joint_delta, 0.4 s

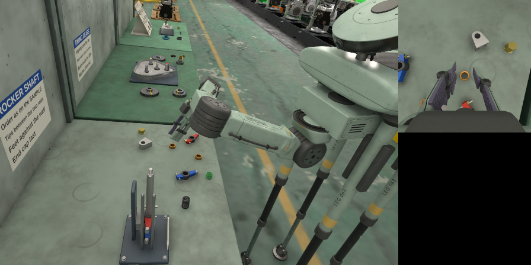R joints 0 109 93 119 -78 -100 -127, 575 -340 73, 56 10 -82, 17 -99 0, 36. Torso joints 606. Base. Camera 833 528 689, -33 -77 -55, -94 31 13

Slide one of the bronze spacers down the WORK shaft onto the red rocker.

R504486518503519505490507
